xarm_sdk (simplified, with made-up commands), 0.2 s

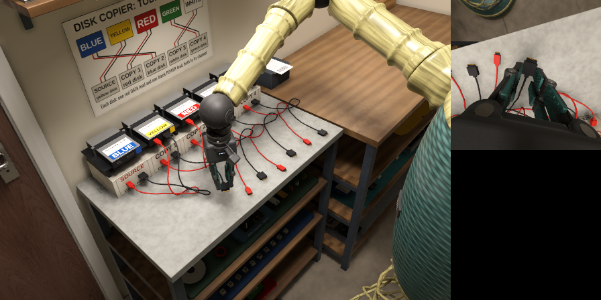R 643 -84 82, 1 1 -100, 82 57 1, 23. Camera 310 626 861, 31 -69 -65, -93 -35 -7
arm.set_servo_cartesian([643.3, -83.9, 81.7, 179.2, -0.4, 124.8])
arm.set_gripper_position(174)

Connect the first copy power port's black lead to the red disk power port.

arm.set_servo_cartesian([650.4, -101.2, 114.6, 179.6, -0.5, 102.5])
arm.set_gripper_position(1)
